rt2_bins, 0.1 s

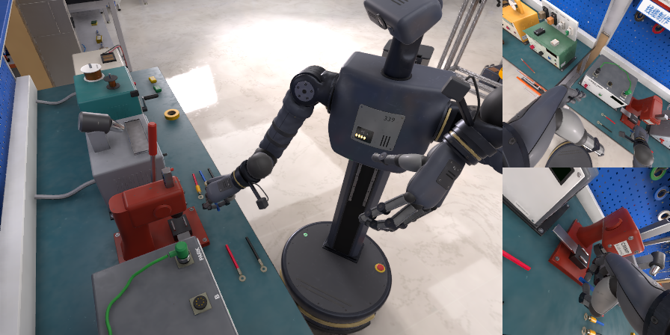R 422 -361 99, -13 -32 -94, 77 -63 11, 0, tips 18 36 106, 20 55 108, 6 45 63, -10 42 56, -22 42 51. L 504 58 478, -16 -74 -66, -89 -18 41, 96, tips 15 12 123, 21 -106 124, 4 -106 125, -13 -107 122, -28 -104 102. Camera 952 72 893, -63 -37 -68, -50 87 0

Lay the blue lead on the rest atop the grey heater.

0 120 119 134 126 127 125 255 128 128 128 128 127 128 128 128 128 128 128 128 128 128 128 128 128 128 128 128 128 0 128 128 128 128 128 128 128 128 128 128 128 128 128 128 128
